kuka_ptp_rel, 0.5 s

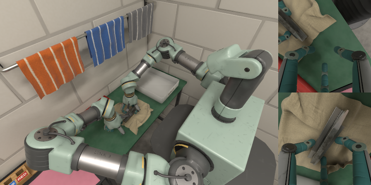R joints 99 16 -122 97 -104 71 -124, 485 -64 838, 0 -1 -100, 100 4 0, 61, tips 0 -35 145, 36 17 146, -36 17 147. L joints 105 32 -121 117 -104 63 -127, 432 105 885, 0 -17 -98, -98 17 -3, 56, tips 0 36 147, 31 -18 147, -31 -18 147. Torso joints 347. Base. Camera 49 362 1625, 45 -53 -72, -78 -62 -3

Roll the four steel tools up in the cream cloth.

R: PTP_REL {A1 2.64, A2 0.54, A3 0.95, A4 1.24, A5 1.68, A6 1.79, A7 -1.02}
R: GRIP(59.0)
R: SET_thumb({thumb_x 0.0, thumb_y -4.2, thumb_z 1.5})
R: SET_index({index_x -3.2, index_y 0.9, index_z -0.1})
R: SET_middle({middle_x 4.4, middle_y 2.2, middle_z 0.2})
L: PTP_REL {A1 0.59, A2 -2.67, A3 0.16, A4 2.27, A5 -2.01, A6 2.12, A7 8.58}
L: GRIP(37.7)
L: SET_thumb({thumb_x 0.0, thumb_y -5.9, thumb_z -1.5})
L: SET_index({index_x -5.7, index_y 3.9, index_z -1.9})
L: SET_middle({middle_x 7.1, middle_y 3.6, middle_z -2.0})
